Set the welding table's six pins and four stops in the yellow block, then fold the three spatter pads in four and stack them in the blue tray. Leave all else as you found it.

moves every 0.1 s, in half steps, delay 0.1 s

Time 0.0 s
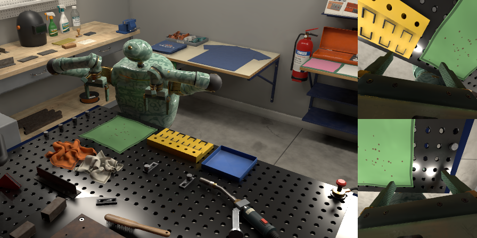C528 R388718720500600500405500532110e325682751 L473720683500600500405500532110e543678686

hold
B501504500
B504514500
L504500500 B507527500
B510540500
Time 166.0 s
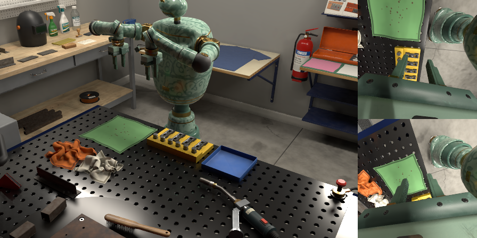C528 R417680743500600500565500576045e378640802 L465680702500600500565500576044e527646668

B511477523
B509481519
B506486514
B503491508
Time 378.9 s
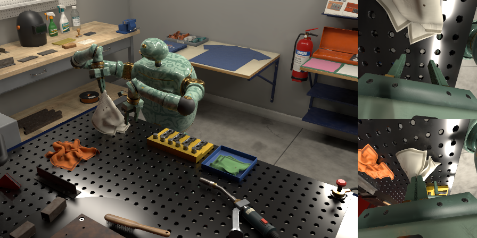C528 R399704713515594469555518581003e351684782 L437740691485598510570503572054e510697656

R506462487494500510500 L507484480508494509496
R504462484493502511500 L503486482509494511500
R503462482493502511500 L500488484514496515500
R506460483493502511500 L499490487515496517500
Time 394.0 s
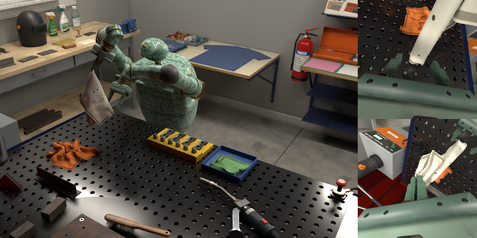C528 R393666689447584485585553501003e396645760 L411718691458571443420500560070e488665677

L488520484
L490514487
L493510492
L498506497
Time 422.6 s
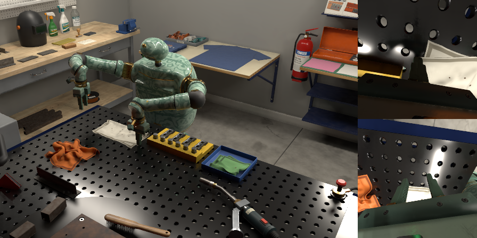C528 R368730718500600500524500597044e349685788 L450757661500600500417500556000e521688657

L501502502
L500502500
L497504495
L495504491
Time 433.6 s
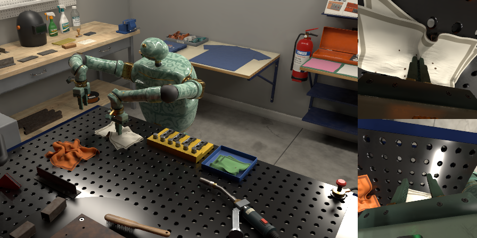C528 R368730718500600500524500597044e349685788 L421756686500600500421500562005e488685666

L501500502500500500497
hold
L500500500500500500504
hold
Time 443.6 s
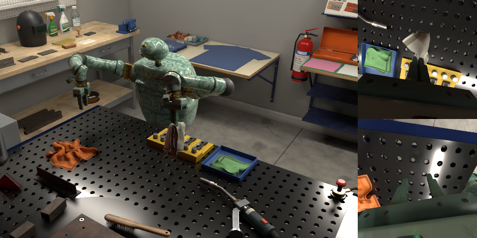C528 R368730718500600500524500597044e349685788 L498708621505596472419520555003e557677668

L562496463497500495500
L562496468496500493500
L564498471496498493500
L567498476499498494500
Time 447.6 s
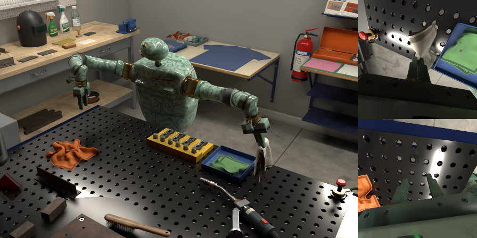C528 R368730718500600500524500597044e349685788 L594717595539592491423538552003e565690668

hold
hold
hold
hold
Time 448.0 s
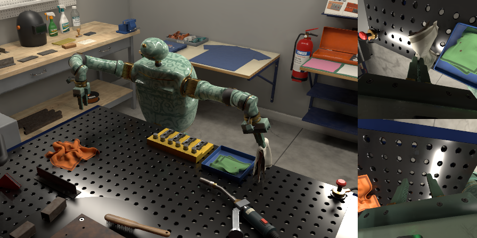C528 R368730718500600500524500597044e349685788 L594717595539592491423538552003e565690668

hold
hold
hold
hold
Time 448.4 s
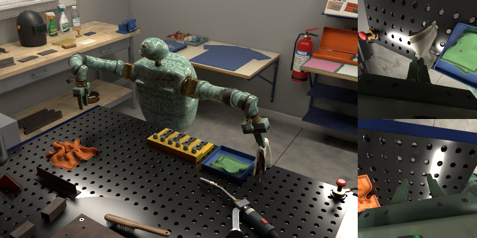C528 R368730718500600500524500597044e349685788 L594717595539592491423538552003e565690668

hold
hold
hold
hold
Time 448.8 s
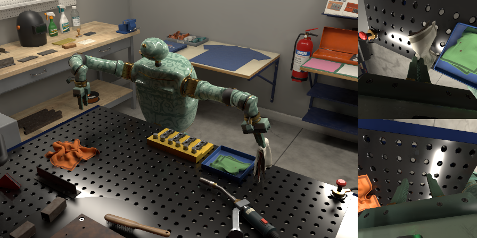C528 R368730718500600500524500597044e349685788 L594717595539592491423538552003e565690668

L498504504
L497508507
L493512509
L490516511
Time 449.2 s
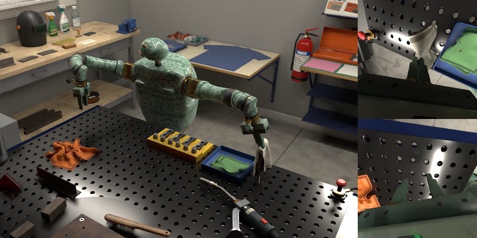C528 R368730718500600500524500597044e349685788 L593719596539592490423538552003e567691669

L486516515
L482514517
L479510520
L477506521
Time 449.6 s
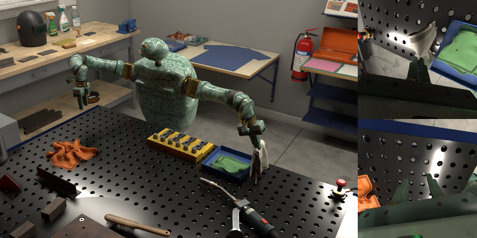C528 R368730718500600500524500597044e349685788 L590722599539592490423538552003e572694672

L476504519
L476506519
L476508519
L476510519
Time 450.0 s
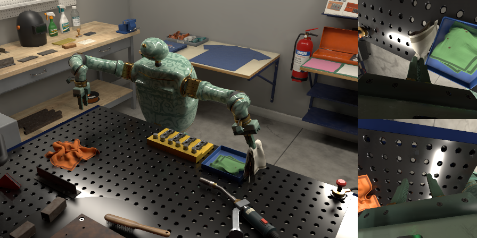C528 R368730718500600500524500597044e349685788 L584724603539592490423538552003e576696675

L476510519
L478512518
L480512517
L480514517
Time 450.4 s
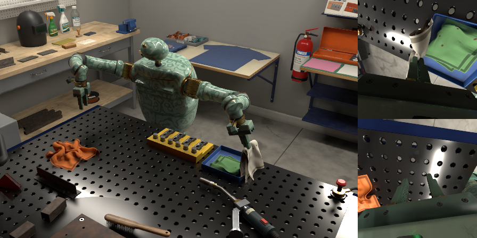C528 R368730718500600500524500597044e349685788 L579726606539592490423538552003e578698677

L480516517
L477516516
L477516516
L479516515
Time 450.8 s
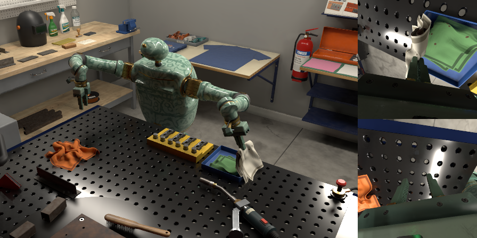C528 R368730718500600500524500597044e349685788 L574730609539592490423538552003e580700678

L479516515
L479516515
L481516516
L481518516500498500500
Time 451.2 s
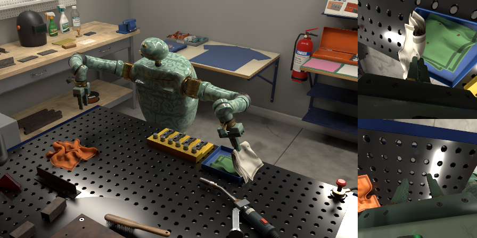C528 R368730718500600500524500597044e349685788 L570733613539592490423538552003e581702679

L480518514
L480518514499500498500
L480518514
L480518514
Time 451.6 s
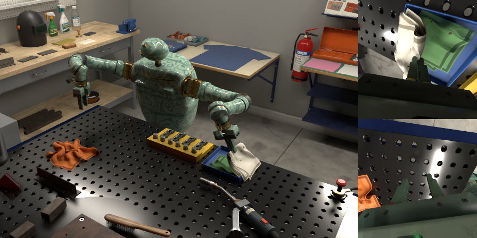C528 R368730718500600500524500597044e349685788 L566738616540591490423539551003e582703680

L479518515
L479518515500500500500
L480518514499500498500
L482518513
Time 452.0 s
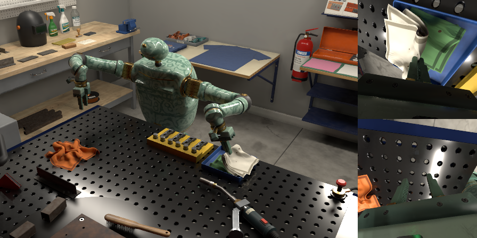C528 R368730718500600500524500597044e349685788 L561742618540591490424539551003e582704681

L481518516499500498500
L481518516499500498500
L482518513499500498500
L482518513499500498500
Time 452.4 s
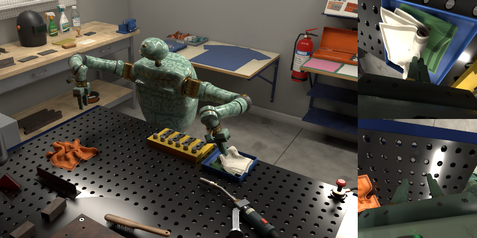C528 R368730718500600500524500597044e349685788 L557746621541590489424541551003e583704681

L482516513
L484514512
L487512510
L490508506499500498500
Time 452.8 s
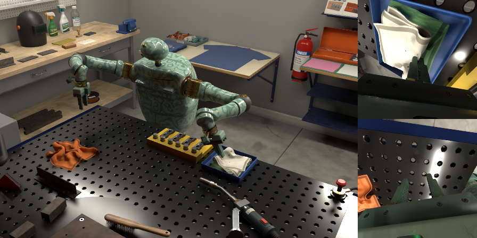C528 R368730718500600500524500597044e349685788 L553750624542590488424542551003e582705680

hold
hold
hold
L501498502499500498500
L499500503493500492500
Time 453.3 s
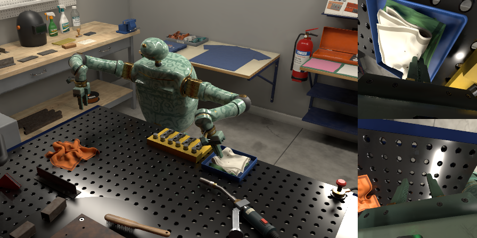C528 R368730718500600500524500597044e349685788 L552750624543590488425542550003e582705680

L498502504486502485500
L495502503482502481500
L495500503483502482500
L497500502489502490500
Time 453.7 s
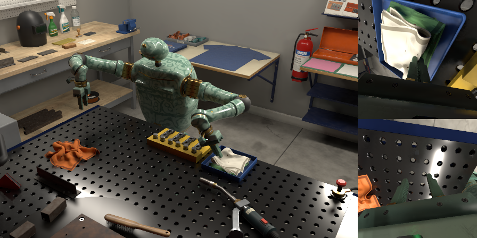C528 R368730718500600500524500597044e349685788 L552751625551584480430553547003e581705679

hold
hold
L501498502
hold
L501498502500500500513
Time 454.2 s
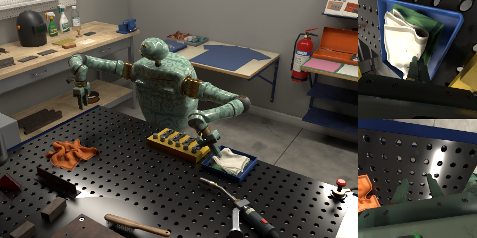C528 R368730718500600500524500597044e349685788 L551751625554581476433559545003e581705679

hold
hold
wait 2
L496496505
L491492508
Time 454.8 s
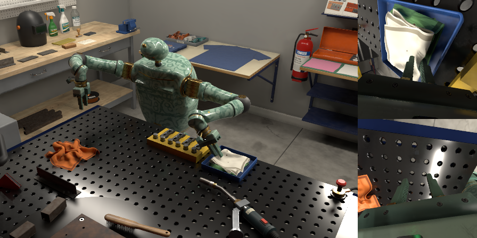C528 R368730718500600500524500597044e349685788 L551751625554581476433559545016e581705679

L486486511
L484480512502500503500
L483474510503502510500
L482468509505504513508
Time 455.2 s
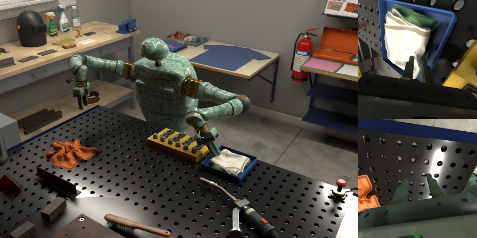C528 R368730718500600500524500597044e349685788 L549748627553581476432558545016e580704679

L482466506505504516500
L482466501505502516500
L482466497503502517500
L480468493502502515500
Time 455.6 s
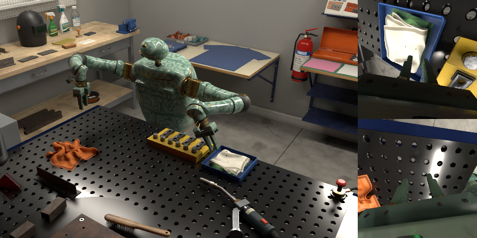C528 R368730718500600500524500597044e349685788 L545741628543587478427548549024e581703679

L481468492502504515500
L481466492502504515500
L481466492503502517500
L481466492501502518500
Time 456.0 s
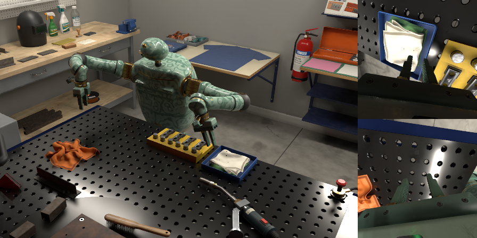C528 R368730718500600500524500597044e349685788 L540734626532592479423539552024e580701678

L483470491502502515500
L484472493501502513500
L488478496501502509500
L492484498500502507500
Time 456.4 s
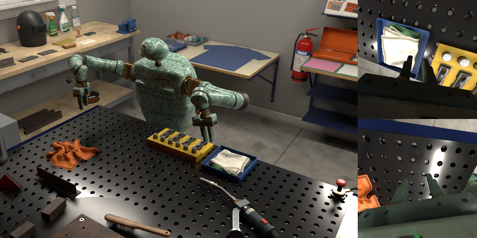C528 R368730718500600500524500597044e349685788 L536728624521596480420529553024e579699677

hold
hold
hold
hold
L485498502501506502494
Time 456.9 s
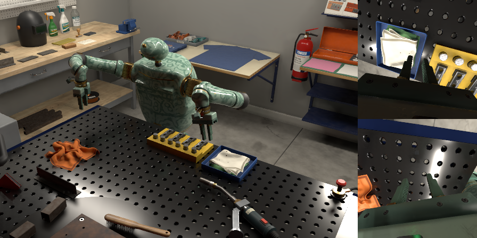C528 R368730718500600500524500597044e349685788 L535726624518596480420526554024e578699677

L469498502503512505500
L452498501502518508500
L438496502503522510500
L425496503504526511500
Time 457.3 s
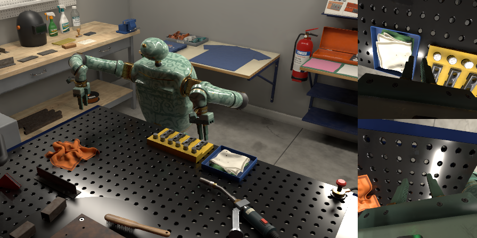C528 R368730718500600500524500597044e349685788 L529726624513597480424523560018e576698675

L418496503504530514500
L414496505504532514500
L414496505504532514500e465488477
L414496505505532516500e463486478
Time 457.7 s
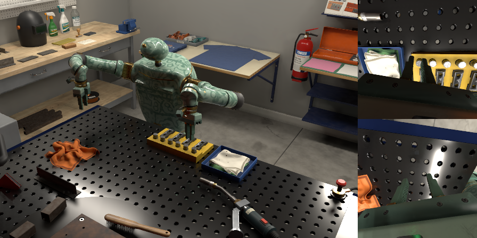C528 R368730718500600500524500597044e349685788 L512725624501598482436514576018e570695670

L416496504505530516500
L417496505504530514500
L415494506504532514500
L415494506504532514500
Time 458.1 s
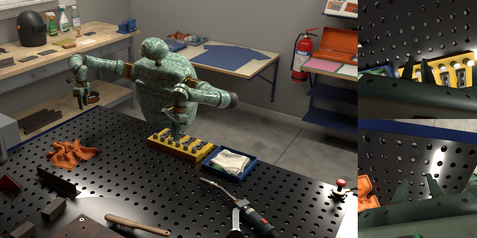C528 R368730718500600500524500597044e349685788 L494725625487598487454506589018e561693665

L414496505505532516500
L415498506505532516500
L416500508504530514497
L416506508504528514500
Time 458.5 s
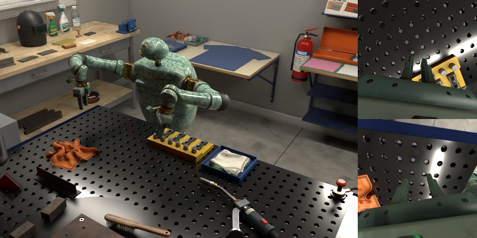C528 R368730718500600500524500597044e349685788 L475724626475597495477499597018e550693660

L416512508503528517500
L421520508502528520500
L422526509502528520500
L423530511501528518500
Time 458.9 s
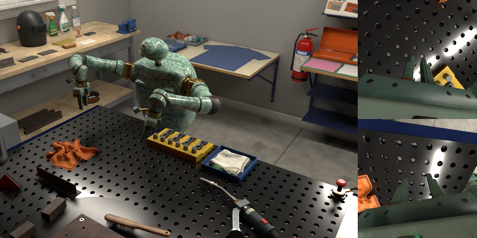C528 R368730718500600500524500597044e349685788 L458727627464593505498494600015e539697656

L421530512501526518500
L423530511502526520500
L423530511502526520500
L423530511501526518500e442526500
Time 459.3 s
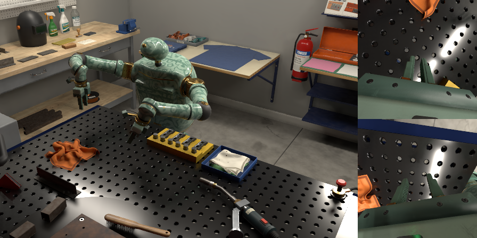C528 R368730718500600500524500597044e349685788 L441734630454588515519493598015e527704654

L423530511501526518500
L425528510501526518500
L426528512502526520500
L430526511501524518500
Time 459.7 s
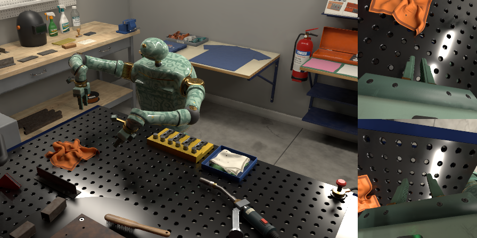C528 R368730718500600500524500597044e349685788 L424740632448581527539495592015e513710655

L438524509500520516500
L451518508500516512500
L466514506501512509500
L483506503
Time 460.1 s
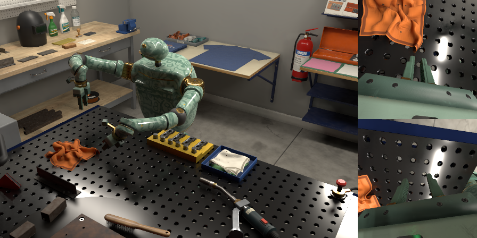C528 R368730718500600500524500597044e349685788 L411746634444574537554499584015e497713659

L496502500
hold
hold
L499500503
